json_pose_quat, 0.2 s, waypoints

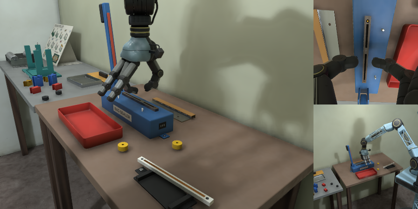R 766 101 105, 0 0 -100, -96 29 0, 27, tips 0 -28 158, 30 125 157, 0 23 160, -30 125 157. Camera 171 -388 355, 76 54 -36, 58 -81 1
{"arm": {"position": [0.766, 0.101, 0.105], "rotation": [0.001, -0.596, 0.803, -0.002], "gripper": 0.027, "thumb": [0.000, -0.028, 0.158], "index": [0.030, 0.125, 0.157], "middle": [0.000, 0.023, 0.160], "ring": [-0.030, 0.125, 0.157]}}

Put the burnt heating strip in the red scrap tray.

{"arm": {"position": [0.767, 0.104, 0.099], "gripper": 0.025, "thumb": [0.000, -0.026, 0.158], "index": [0.030, 0.124, 0.157], "middle": [0.000, 0.021, 0.160], "ring": [-0.030, 0.124, 0.157]}}
